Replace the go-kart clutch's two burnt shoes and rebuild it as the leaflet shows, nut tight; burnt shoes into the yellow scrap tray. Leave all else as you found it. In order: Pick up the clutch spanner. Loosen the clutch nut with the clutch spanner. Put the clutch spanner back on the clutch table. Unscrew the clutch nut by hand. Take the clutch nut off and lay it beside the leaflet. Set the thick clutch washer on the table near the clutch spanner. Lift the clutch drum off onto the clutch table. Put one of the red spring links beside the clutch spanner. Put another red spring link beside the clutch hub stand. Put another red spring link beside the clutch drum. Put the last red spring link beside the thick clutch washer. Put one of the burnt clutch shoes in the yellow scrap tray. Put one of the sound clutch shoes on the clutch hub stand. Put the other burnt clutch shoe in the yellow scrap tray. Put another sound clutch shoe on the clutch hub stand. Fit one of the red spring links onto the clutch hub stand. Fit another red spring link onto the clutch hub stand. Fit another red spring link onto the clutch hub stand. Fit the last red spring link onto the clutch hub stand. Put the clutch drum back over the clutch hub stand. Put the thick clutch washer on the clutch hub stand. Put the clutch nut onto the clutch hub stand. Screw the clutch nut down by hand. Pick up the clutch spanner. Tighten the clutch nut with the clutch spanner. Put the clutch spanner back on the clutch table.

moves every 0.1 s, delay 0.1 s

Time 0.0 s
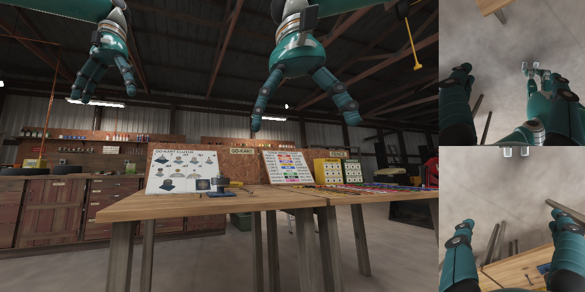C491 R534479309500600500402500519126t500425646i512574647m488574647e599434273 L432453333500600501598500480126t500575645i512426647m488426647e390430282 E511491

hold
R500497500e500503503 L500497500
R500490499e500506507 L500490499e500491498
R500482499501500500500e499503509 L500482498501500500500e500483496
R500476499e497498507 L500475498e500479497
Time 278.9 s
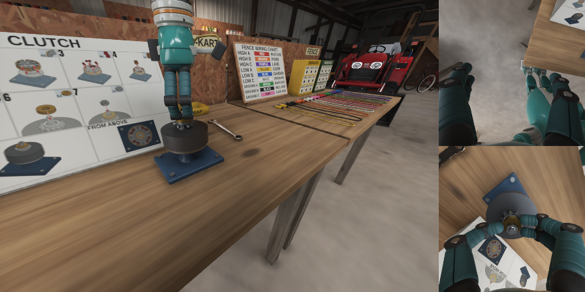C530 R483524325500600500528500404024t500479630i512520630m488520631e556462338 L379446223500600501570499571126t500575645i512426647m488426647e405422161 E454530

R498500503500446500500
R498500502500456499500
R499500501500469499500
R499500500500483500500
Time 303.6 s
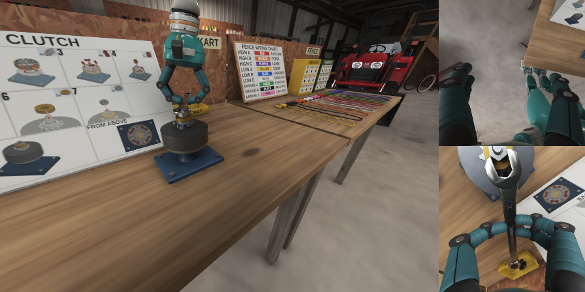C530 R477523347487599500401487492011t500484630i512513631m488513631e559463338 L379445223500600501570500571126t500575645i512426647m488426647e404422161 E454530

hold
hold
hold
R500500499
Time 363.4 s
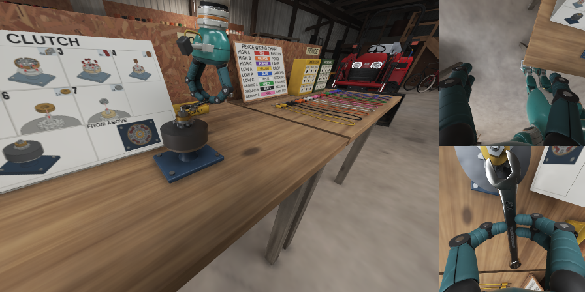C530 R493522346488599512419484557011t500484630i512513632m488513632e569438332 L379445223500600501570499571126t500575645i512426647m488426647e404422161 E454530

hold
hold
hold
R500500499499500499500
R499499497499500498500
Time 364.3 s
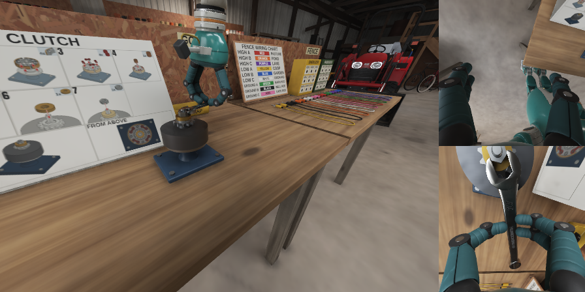C530 R492523344490599511419486557011t500485630i512513632m488513632e567438333 L379445223500600501570500571126t500575645i512426647m488426647e404422161 E454530

R498499494
R498500494
R498499494
R499499495
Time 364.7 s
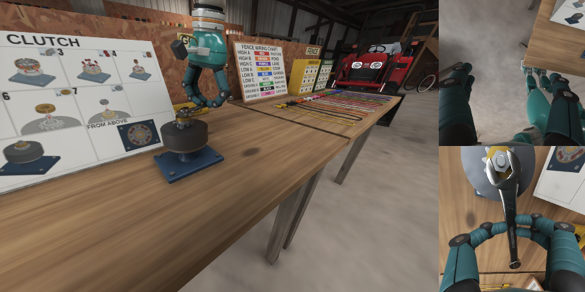C530 R491523341490599511419486557011t500485630i512513632m488513632e566437332 L379445223500600501570499571126t500575645i512426647m488426647e404422161 E454530

hold
hold
hold
R501500499500502500500
R503500498500505500500
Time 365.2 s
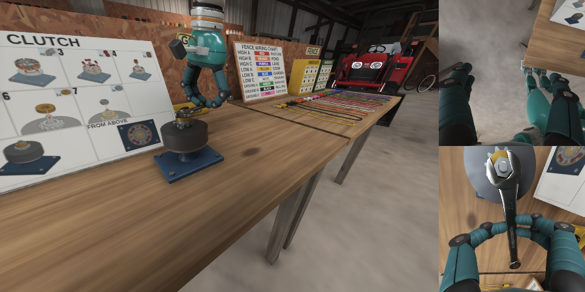C530 R491523341490599511419486557011t500485630i512513632m488513632e566437332 L379445223500600501570499571126t500575645i512426647m488426647e404422161 E454530

R505499497500507500500
R506499497500508500500
R505500497500508500500
R505500497500508500500
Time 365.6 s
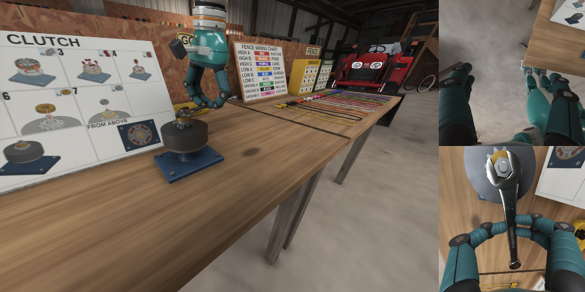C530 R493523340491599512426486566011t500485630i512513632m488513632e568437332 L379445223500600501570499571126t500575645i512426647m488426647e404422161 E454530

R505499496500508500500
R505499496500509500500
R505500496500509500500
R505500496500509500500
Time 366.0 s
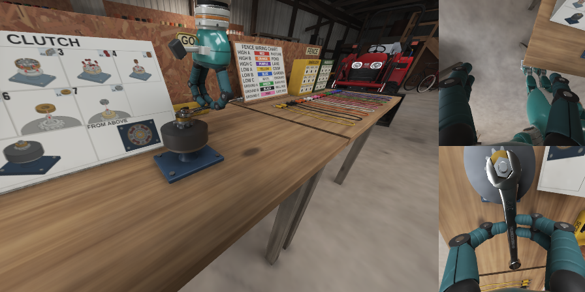C530 R495523338493599513436485575011t500485630i512513632m488513632e568437332 L379445223500600501570499571126t500575645i512426647m488426647e404422161 E454530

R505499496500508500500
R505499496499508499500t500513492m500488492
R505499495499509499500
R505500495500509500500
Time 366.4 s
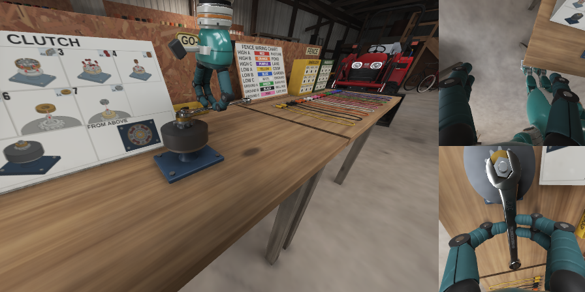C530 R496523336495599513446486583011t500485630i512513631m488513632e569437332 L379445223500600501570499571126t500575645i512426647m488426647e405422161 E454530

R504500495500509500500e500496499
R504499495500509500500
R504499495500508500500
R504499495500508500500
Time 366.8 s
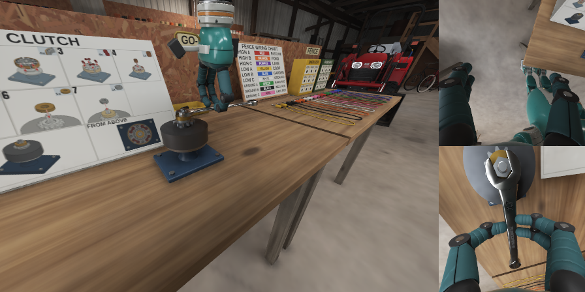C530 R498522334497599514457486589011t500485630i512513631m488513632e569435332 L379445223500600501570499571126t500575645i512426647m488426647e404422161 E454530

R504499494500509500500
R504499494500509499500
R504499494500509499500
R504500494500509500500
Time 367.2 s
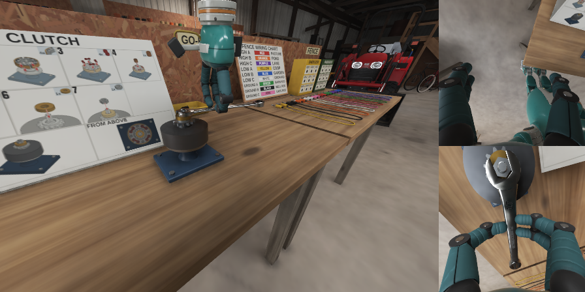C530 R499522332499599515469485594011t500485630i512513631m488513632e568435331 L379445223500600501570499571126t500575645i512426647m488426647e404422161 E454530

R503500494499509500500
R503499493499509500500
R503499493500509500500
R503500493500509500500
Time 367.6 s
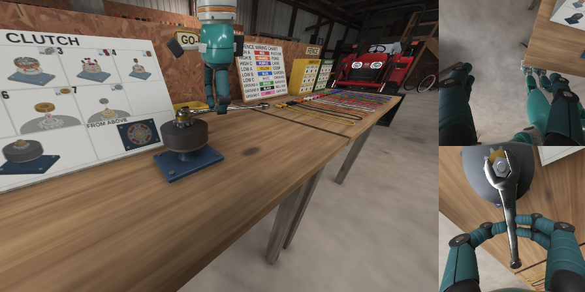C530 R500522330500599515482486597011t500485630i512513631m488513632e567435331 L379445223500600501570499571126t500575645i512426647m488426647e404422161 E454530

R503500493500509500500
R503499492499509500500
R502499492499509499500
R502500492500510499500e493495499
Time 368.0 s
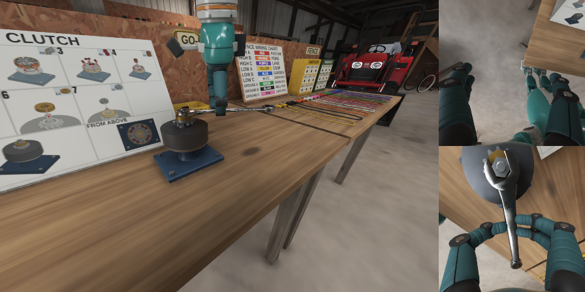C530 R500522328502599515495486599011t500485630i512513631m488514632e566434332 L379445223500600501570499571126t500575645i512426647m488426647e404422161 E454530

R502500492500510500500
R502499492499509500500
R501500491499509500500
R501499491500509500500
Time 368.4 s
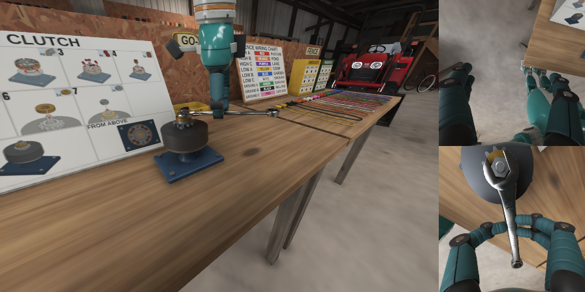C530 R500523325505599514508486599011t500485630i512513631m488514632e564434331 L379445223500600501570499571126t500575645i512426647m488426647e404422161 E454530

R501499491500509500500
R500499491499510500500
R500499490499510500500
R500499499500499500500
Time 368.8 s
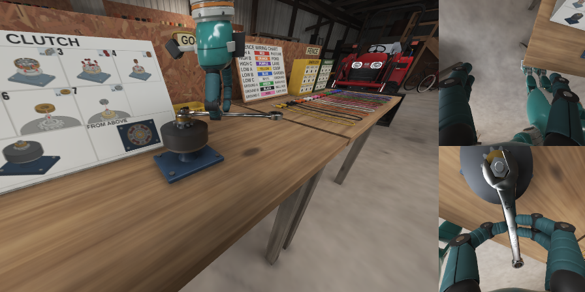C530 R500523323506599513521486597012t500485630i512513631m488515632e562433331 L379445223500600501570500571126t500575645i512426647m488426647e404422161 E454530

hold
hold
hold
R500500500
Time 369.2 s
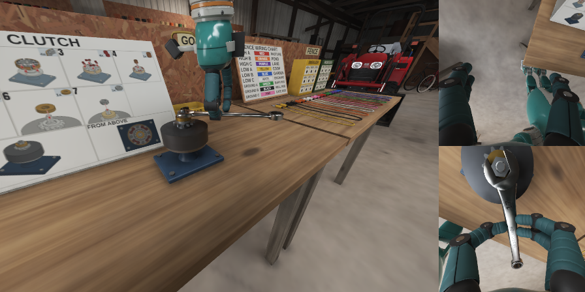C530 R500523323506599514518485597011t500485630i512513631m488514632e563434332 L379445223500600501570499571126t500575645i512426647m488426647e404422161 E454530

hold
Rt500511493
R502499501500499500500t500510494i500490494
R504499502500497500500t500509495i500491495m500488493
R508500503t500508495i500492495m500489493
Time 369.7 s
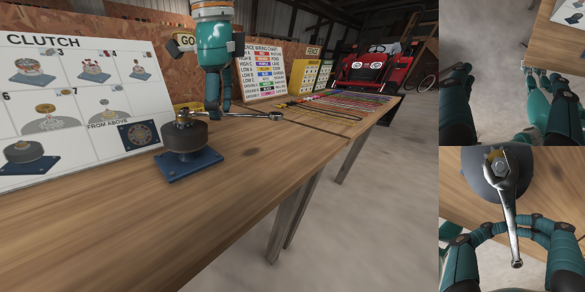C530 R501523324506599514517485597011t500485630i512513631m488514632e564434332 L379445223500600501570499571126t500575645i512426647m488426647e404422161 E454530

R511500503500499500500
R512497502t500507496i500493496m500490494
R511493502
R507494506500504500500m500491495
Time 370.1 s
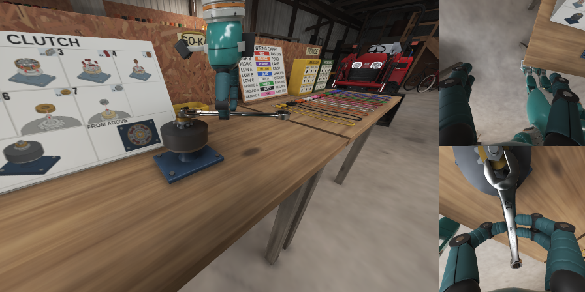C530 R505522325506599514515485598012t500484630i512513631m488513631e570434331 L379445223500600501570499571126t500575645i512426647m488426647e404422161 E454530

R503496513499509500500
R500503526498514501500m500492495
R499511540497519502500
R499517547497521502500
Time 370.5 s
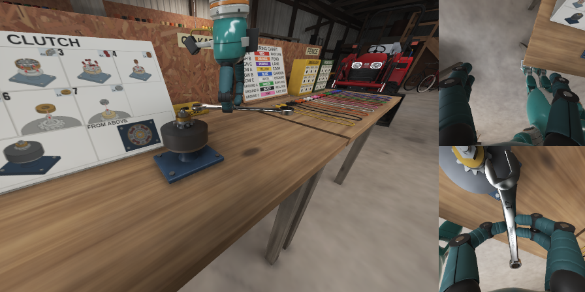C530 R506522333506599511531488594012t500484630i512513631m488513631e572436331 L379445223500600501570499571126t500575645i512426647m488426647e404422161 E454530

R498518549498521502500e490508505
R498520549498521502500e488510506
R498521549498521503500e485513507
R498524548499521503500e482516508
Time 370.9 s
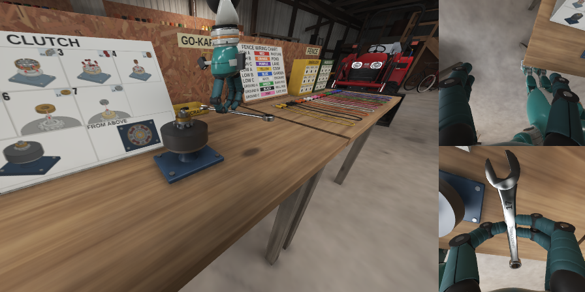C530 R506531355506600504560494580012t500484630i512513631m488513631e566442334 L379445223500600501570499571126t500575645i512426647m488426647e404422161 E454530

R496523546500521503500i500494497e481517507
R496525541499520503500e479521507
R495525536499519503500
R496523524500515502500
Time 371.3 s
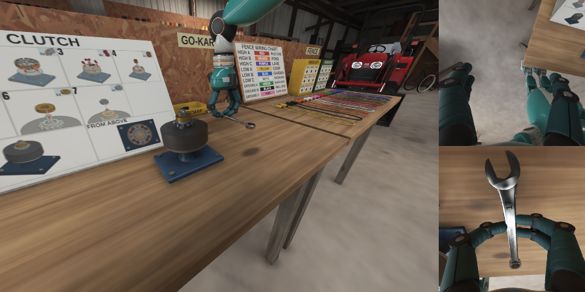C530 R504542374502600500582498557012t500484630i512513631m488513631e557451337 L379445223500600501570500571126t500575645i512426647m488426647e404422161 E454530

R498519511501509502500
R499514504501504501500
R500512501
R500508499
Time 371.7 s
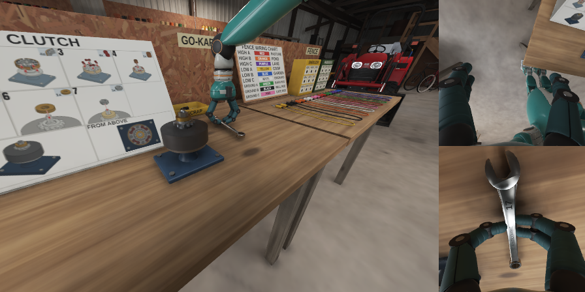C530 R503550379500600500589500547012t500484630i512513631m488513631e554456338 L379445223500600501570499571126t500575645i512426647m488426647e404422161 E454530

hold
R500501500
hold
Rt500507495i500495497m500494497
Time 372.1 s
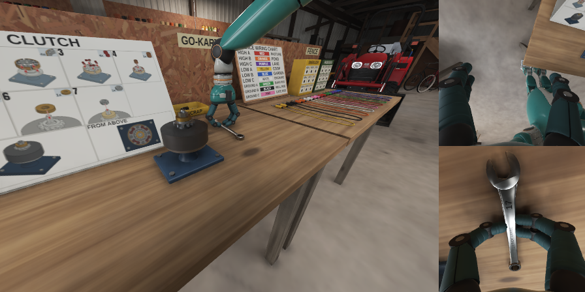C530 R503552379500600500588500547012t500484631i512512631m488513630e554456338 L379445223500600501570499571126t500575645i512426647m488426647e404422161 E454530

Rt500503498i500498499m500497499
Rt500499500i500501500m500501500
Rt500498500i500502500m500502500
Rt500497500i500504500m500504500
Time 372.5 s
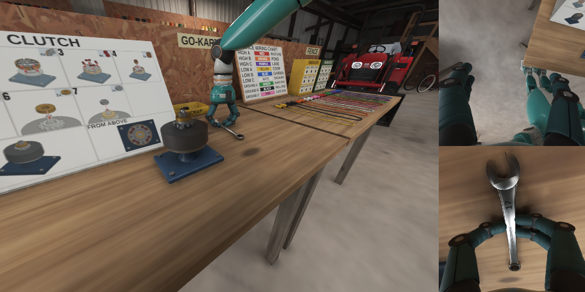C530 R503552379500600500588500547012t500483631i512513631m488513630e554456338 L379445223500600501570499571126t500575645i512426647m488426647e404422161 E454530

R500495500t500496500i500505500m500505500
R500488500t500495499i500507500m500507500
R500478500t500497499
R501470500
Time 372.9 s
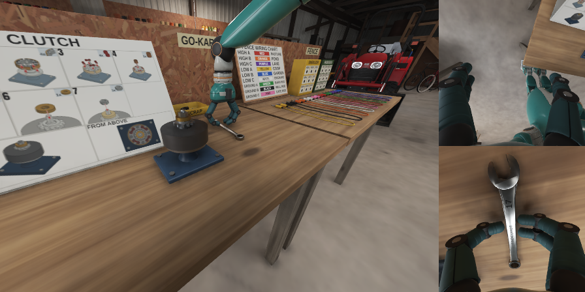C530 R503548379500600500588500547023t500478630i512519631m488519630e556454338 L379445223500600501570499571126t500575645i512426647m488426647e404422161 E454530

R500463500e507480496
R500460500e507479495
R499464500
R500474500
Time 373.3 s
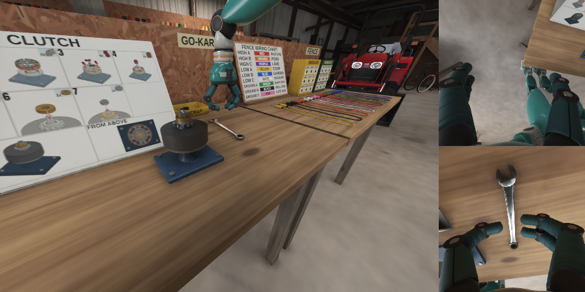C530 R503532379500600501588500547026t500477630i512521631m488521630e559446336 L379445223500600501570499571126t500575645i512426647m488426647e404422161 E454530

R500486500
R500495500
R500499500
hold
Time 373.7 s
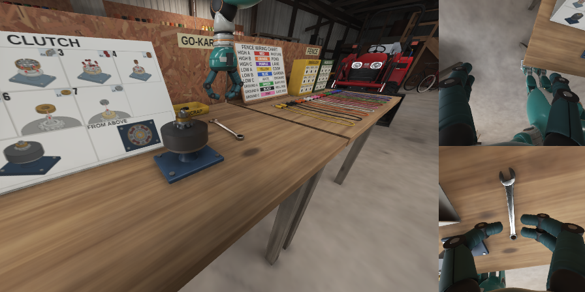C530 R503526379500600500588500547026t500477630i512521631m488521630e560444335 L379445223500600501570499571126t500575645i512426647m488426647e404422161 E454530

hold
hold
hold
hold
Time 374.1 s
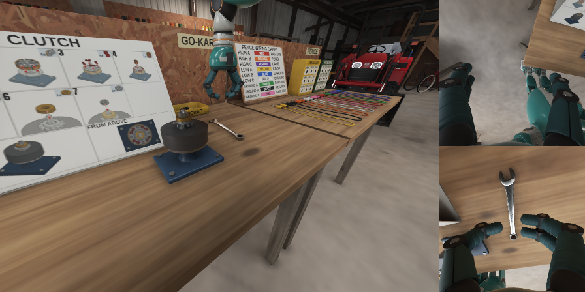C530 R503526379500600500588500547026t500477630i512521631m488521630e560444335 L379445223500600501570499571126t500575645i512426647m488426647e404422161 E454530

hold
hold
hold
hold
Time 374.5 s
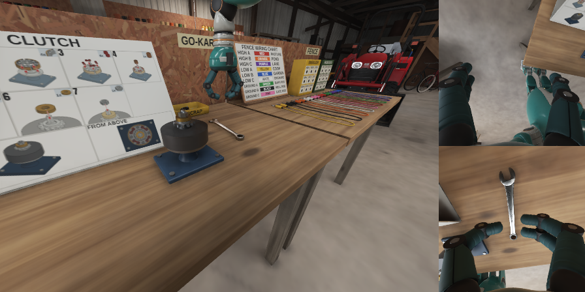C530 R503526379500600500588500547026t500477630i512521631m488521630e560444335 L379445223500600501570499571126t500575645i512426647m488426647e404422161 E454530

done
